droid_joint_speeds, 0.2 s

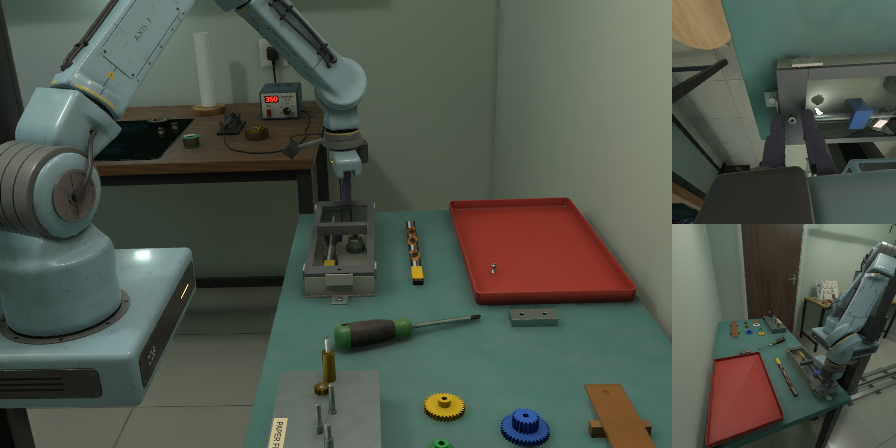R joints -64 46 -25 99 14 48 3, 423 392 55, 0 0 -100, 16 -99 0, 18. Torso joints 449. Base. Camera 481 -853 498, -6 93 -37, 100 4 -5

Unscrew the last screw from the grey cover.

[-0.33, 0.17, -0.60, -0.05, 0.52, 0.28, 1.68, 0.75, 0.000, 0.000, 0.000, 0.00]
